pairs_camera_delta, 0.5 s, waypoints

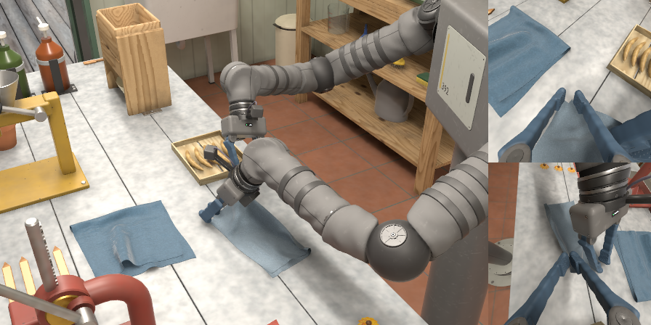R 10 55 1327, 7 99 -13, -87 0 -49, 1. L -77 112 1324, -49 48 73, 55 -48 68, 18. Camera 1701, -3 -83 -55

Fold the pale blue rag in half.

R: position x=+0 y=+0 z=+0 grip=-1 | L: position x=-4 y=-13 z=-10 rotation rx=+0.3 ry=+9.3 rz=+6.1 grip=+1
